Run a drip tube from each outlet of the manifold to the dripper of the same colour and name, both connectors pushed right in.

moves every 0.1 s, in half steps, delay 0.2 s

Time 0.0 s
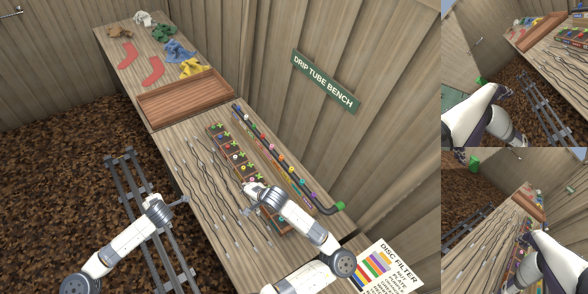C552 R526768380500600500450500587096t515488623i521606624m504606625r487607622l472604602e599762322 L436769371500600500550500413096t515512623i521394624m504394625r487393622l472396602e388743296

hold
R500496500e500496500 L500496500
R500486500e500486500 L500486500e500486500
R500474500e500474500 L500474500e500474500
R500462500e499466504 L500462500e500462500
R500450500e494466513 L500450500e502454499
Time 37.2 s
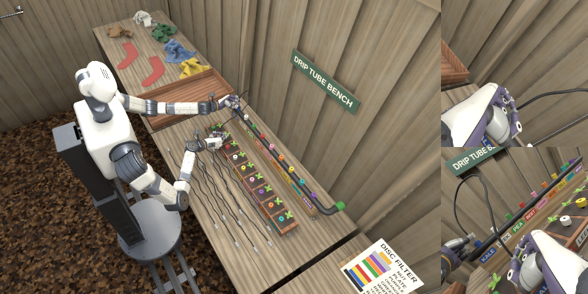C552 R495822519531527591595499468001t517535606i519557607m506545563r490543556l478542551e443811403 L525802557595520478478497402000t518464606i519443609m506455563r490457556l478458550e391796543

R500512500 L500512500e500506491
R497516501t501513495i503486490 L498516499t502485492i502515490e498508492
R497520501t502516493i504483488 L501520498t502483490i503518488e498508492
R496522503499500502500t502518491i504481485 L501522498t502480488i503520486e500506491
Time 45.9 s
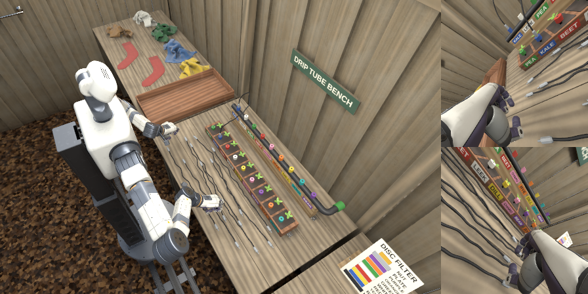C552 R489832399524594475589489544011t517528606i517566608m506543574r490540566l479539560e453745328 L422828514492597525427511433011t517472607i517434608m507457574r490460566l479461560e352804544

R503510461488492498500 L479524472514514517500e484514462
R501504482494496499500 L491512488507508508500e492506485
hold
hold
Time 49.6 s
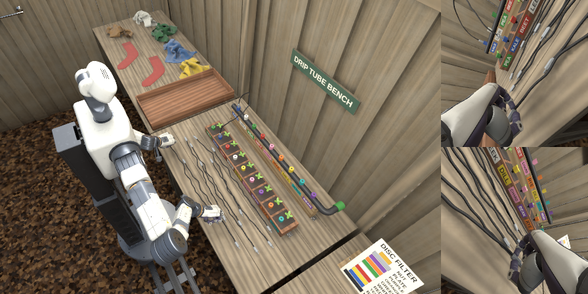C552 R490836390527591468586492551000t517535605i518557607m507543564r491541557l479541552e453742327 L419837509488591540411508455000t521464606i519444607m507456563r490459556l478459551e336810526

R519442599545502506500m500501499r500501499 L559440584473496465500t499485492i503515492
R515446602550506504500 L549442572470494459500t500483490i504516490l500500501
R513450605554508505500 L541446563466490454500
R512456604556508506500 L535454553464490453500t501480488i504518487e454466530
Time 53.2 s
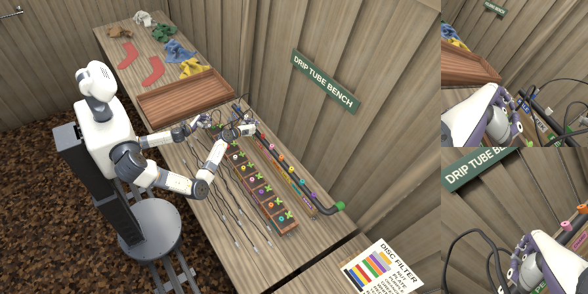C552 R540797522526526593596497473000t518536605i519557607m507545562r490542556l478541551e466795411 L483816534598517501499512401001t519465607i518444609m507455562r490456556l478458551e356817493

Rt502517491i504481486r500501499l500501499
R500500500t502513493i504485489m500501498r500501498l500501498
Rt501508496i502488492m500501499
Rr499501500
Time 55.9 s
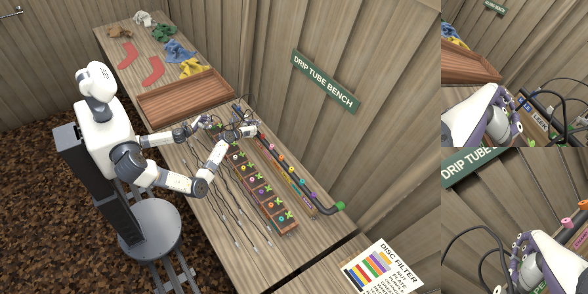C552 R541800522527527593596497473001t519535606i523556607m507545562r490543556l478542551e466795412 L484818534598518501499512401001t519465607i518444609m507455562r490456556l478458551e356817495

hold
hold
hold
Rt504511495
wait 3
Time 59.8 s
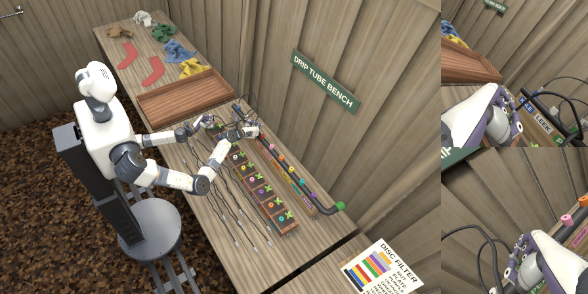C552 R544804523525532591596503472001t523534606i521556607m507545563r490543556l478542551e468793414 L486821537598517501499512401001t519465607i518444609m507455562r490456556l478458551e359817498

R500516500t499516492i501485491 L502518492t503474482i506524481e497500510
R497522501t500518490i504484490 L501524494t503472480i506526479
R498524504t498521488i504482488 L500528496t503472479i506527477
R498524504t498522485i505479485 L501530498t503472479
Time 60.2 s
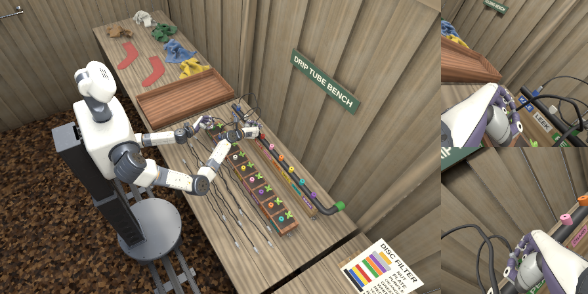C552 R544804522525532591596503472000t525536606i519556607m507545563r490543556l478542551e468793414 L486821536599517502499513401000t519465606i519444609m507455562r490456556l478458551e358817501

R505512503t498525483i506477483 L501530498
Rt498526482i506476482
hold
Rt497525481
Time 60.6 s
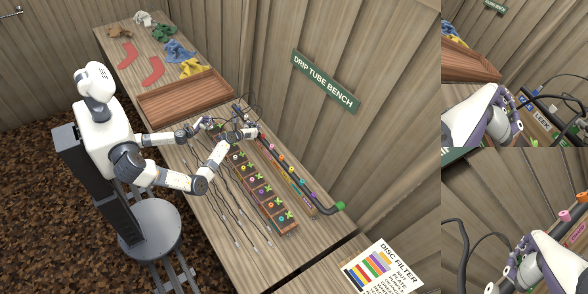C552 R543807523525532591596503472000t526536606i519556607m507545563r490543556l478542551e466794415 L486822535599516502499513401000t521463606i519443609m507455562r490456556l478458551e358817501

hold
hold
hold
hold
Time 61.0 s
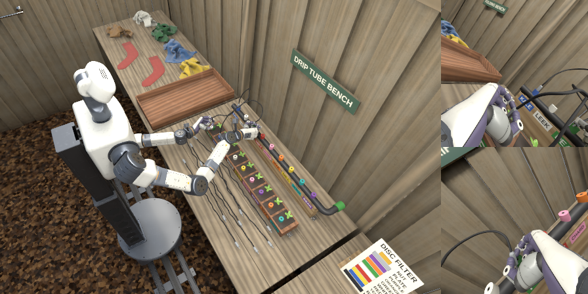C552 R543807523525532591596503472000t526537606i519556607m507545563r490543556l478542551e466794415 L486822535599516502499513401000t521463606i519442609m507455562r490456556l478458551e358817501

Rt496525481i506476480
R506508501
R506498501
R508486502
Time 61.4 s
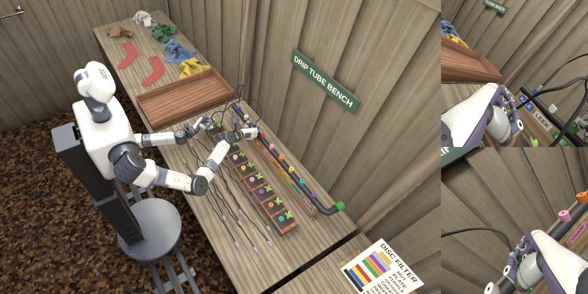C552 R543807523525532591596503472000t526537606i519556607m507545563r490543556l478542551e466794415 L486822535599516502499513401000t521463606i519442609m507455562r490456556l478458551e358817501

R508474502
R504472502t495521484i505478483m500500499
R492478498t494517488i504481487m500501498r500501498l500501499
R484486496t493514491i503485490e506498481
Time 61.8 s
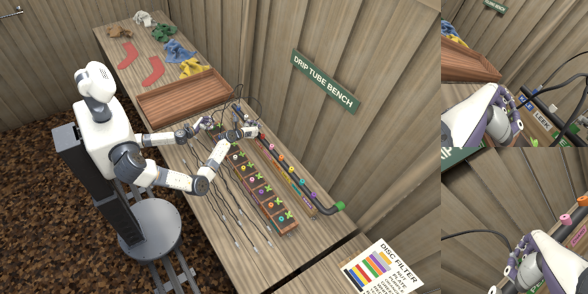C552 R543803522526532591596503472000t524537606i519556608m507545563r490543556l478542551e467793414 L486822535599516502499513401000t521463606i519442609m507455562r490456556l478458551e358817501

R490496497t495512493i503487492r500501499e504498484
Re503498495
Rt501512493i503486490m500499501r500500501l501499501
hold
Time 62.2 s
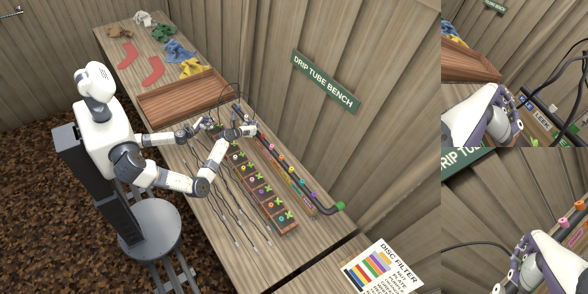C552 R541800521526532591596503472001t516535606i518557608m507546561r490544554l478543549e468793412 L486822535599516502499513401000t521463606i519442609m507455562r490456556l478458551e358817501

hold
R504504502
R505506503
R507508504
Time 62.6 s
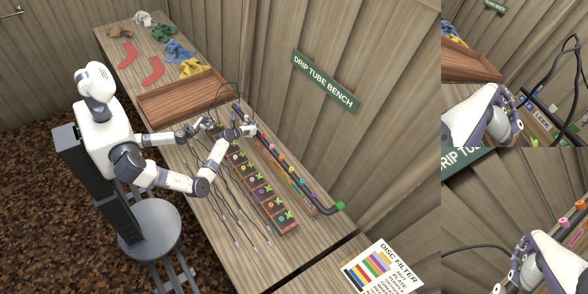C552 R541800521525532591596503472001t515535605i518556608m507545562r490543555l478542550e468793412 L486822535599516502499513401000t521463606i519442609m507455562r490456556l478458551e358817501

hold
R507504504
hold
hold
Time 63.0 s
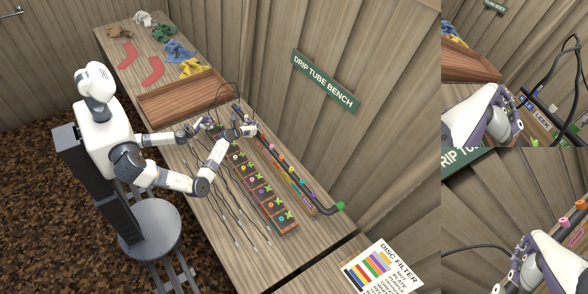C552 R541800522525532591596503472000t515535605i518556608m507545562r490543555l478542550e468793412 L486822535599516502499513401000t521463606i519442609m507455562r490456556l478458551e358817501

R503504504t503512494m500500501
hold
hold
hold
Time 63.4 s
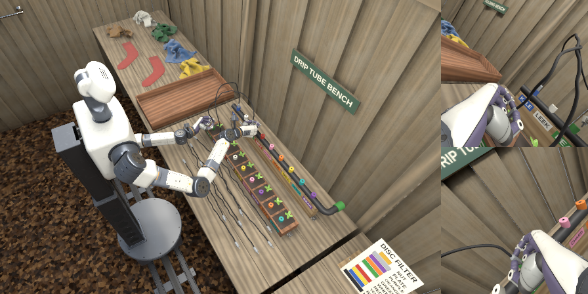C552 R541800522525532591596503472001t516535606i518556608m507545562r490543555l478542550e468792412 L486822535599516502499513401000t521463606i519442609m507455562r490456556l478458551e358817501

R510508503515500501500
R516512504528500504500
R517518507523500503500t503514493i504485489
R514516508t502512494i503486490
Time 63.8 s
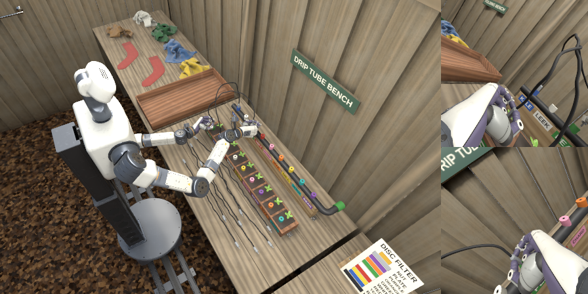C552 R542800522525526593596506473001t516535606i518556608m507545563r490543555l478542550e467793413 L486822535599516502499513401000t521463606i519442609m507455562r490456556l478458551e358817501

R512514507
R511512506
R508510507
R506510506
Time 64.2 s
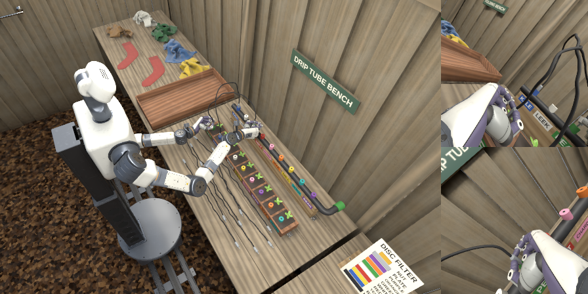C552 R544802523525519595596509473001t516535605i519556608m507545563r490543555l478542550e464796415 L486822535599516502499513401000t521463606i519442609m507455562r490456556l478458551e358817501

R504512505
R504516502
R504520502t503515493i503484488
R503524504t503518491i503482486
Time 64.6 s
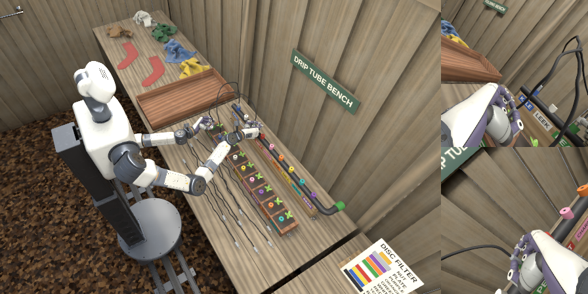C552 R544803523525519595596508473001t516535605i519556608m507545563r490543555l478542550e464796417 L486822535599516502499513401000t521463606i519442609m507455562r490456556l478458551e358817501

R501526503t503520489i504480484
R500526504t504523487i505478482
Rt504525485i505476479
Rt504525484i506475478
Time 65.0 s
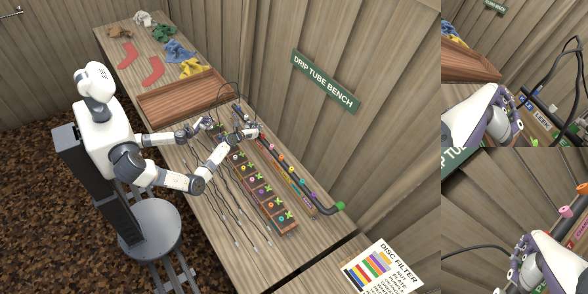C552 R544804523525518595596508473000t517535605i519556608m507545563r490543555l478542550e463796417 L486822535599516502499513401000t521463606i519442609m507455562r490456556l478458551e358817501

Ri506475477
hold
L502524501
L502514501
L502502501
L502490501
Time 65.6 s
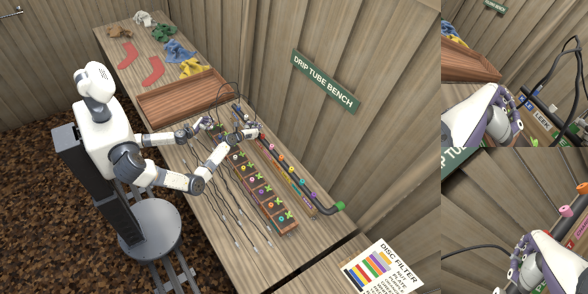C552 R544805524525518595596508473000t517536605i519557608m507545563r490543555l478542550e462796418 L486822535599516502499513401000t521463606i519442609m507455562r490456556l478458551e358817501

L501480498
L495480493t502477483i506526480r500500499
L487488486t501480487i505523485m500499498r500499498l500500499
L491496488t501484490i504519488
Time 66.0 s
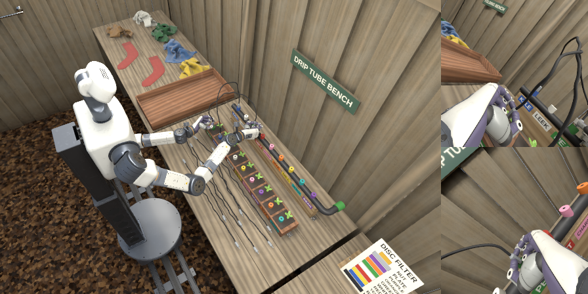C552 R544805524525518595596508473000t518536605i519557608m507545563r490543555l478542550e462797417 L486820535598518501499512401000t520463606i519442609m507455562r490456556l478458551e358817500

Lt500487492i503516490m500499499r500500499
L504502502m500500501
hold
hold
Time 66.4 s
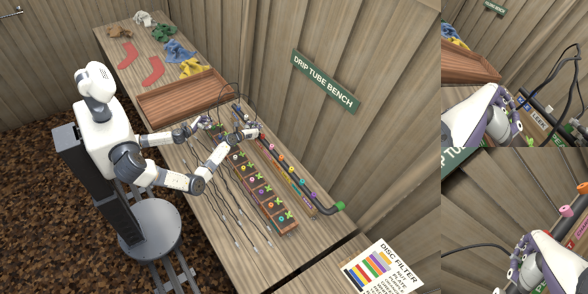C552 R544805524525519595596508473000t518536605i519557608m507545563r490543555l478542550e462796418 L484818533598517502499512401000t519464606i518443609m507454561r490456555l478458550e356817498

Lt502486492r500500501l501500501
L505504503
L507506504
hold
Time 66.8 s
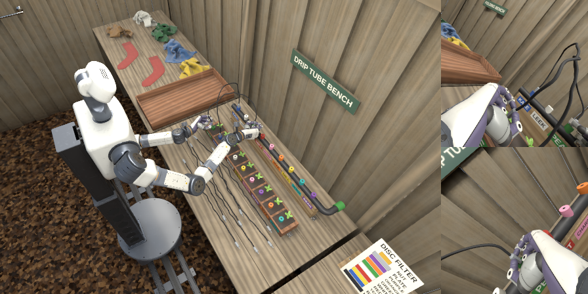C552 R544805524525519595596508473000t518536605i519557608m507545563r490543555l478542550e462796417 L484818533598517501499512401000t518464606i520443609m507454562r490456555l478458550e356817498

L503504504
hold
hold
L505508507488500509500e502500508
L508514511476498519500e507500533
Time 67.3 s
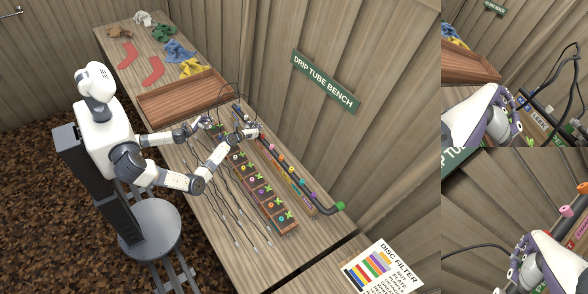C552 R544805524525519595596508473000t518536605i519557608m507545563r490543555l478542550e462796418 L484818533598517501499512401000t519464606i520443609m507454562r490456556l478458550e356817498

L508514511477500522500t502484491i502517490m500501501e508500548
L509514509484500516500t502485492i502516491e510498544
L510514507491500509500e508498532
L511512506e505496523
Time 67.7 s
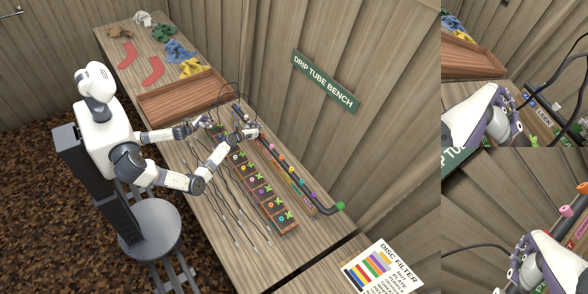C552 R544805524525518595596508473000t518536605i519557608m507545563r490543555l478542550e462797418 L485820535596528499499499400000t519464606i519443609m507455562r490456556l478458550e357817503

Rt504524486 L507510504i503515491
L506508506499500502500t502485491
L505512503
L504516502t502482489i503518489
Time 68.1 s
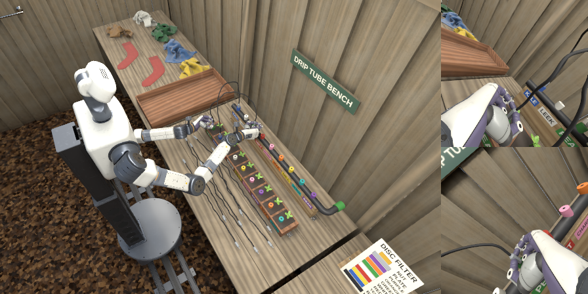C552 R544805524525519595596508473000t518536605i519557608m507545563r490543555l478542550e462796418 L486822535595530498500496400000t520464607i519443609m507455563r490456556l478458550e358816508

L503520499t502479487i504520486
L501524498t501477485i504522484
L502528496t501475483i505524482
L502532496t501473480i506526479
